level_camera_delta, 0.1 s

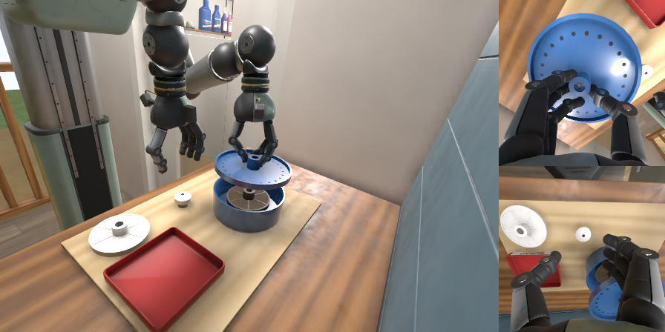R -137 254 482, 4 100 6, 49 -7 87, 66, tips 0 -42 145, 23 40 146, 0 42 147, -23 41 147. L 36 238 502, 9 99 -13, -100 9 0, 22, tips 0 17 144, 23 -16 147, 0 -22 148, -23 -1 141. Base. Camera 403, 5 47 88, 99 -11 0

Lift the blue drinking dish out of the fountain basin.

R501500499500500500499t500500500i500500500m500500500r500500500 L514483511500500500485t500474486i500516494m500522492r500500500 B500500500
